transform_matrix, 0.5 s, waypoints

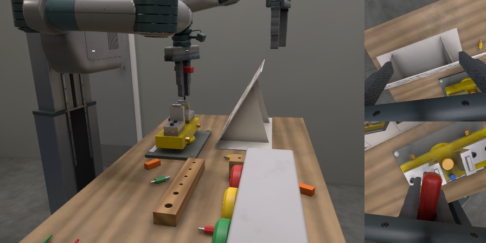R 403 87 179, 0 0 -100, -34 -94 0, 17. L 706 219 339, 0 0 -100, 0 -100 0, 128. Base. Camera 915 -899 387, -45 85 -27, 89 46 -4
right matrix: 0.939 -0.344 0.004 0.403 -0.344 -0.939 0.001 0.087 0.003 -0.002 -1.000 0.179; gripper: 0.017
left matrix: 1.000 0.001 -0.002 0.706 0.001 -1.000 0.000 0.219 -0.002 0.000 -1.000 0.339; gripper: 0.128
base: 0.000 0.000 0.000

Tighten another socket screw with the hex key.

right matrix: -0.101 -0.995 -0.003 0.401 -0.995 0.101 -0.002 0.087 0.002 0.003 -1.000 0.175; gripper: 0.000
left matrix: 1.000 0.001 -0.002 0.706 0.001 -1.000 0.001 0.219 -0.002 -0.001 -1.000 0.339
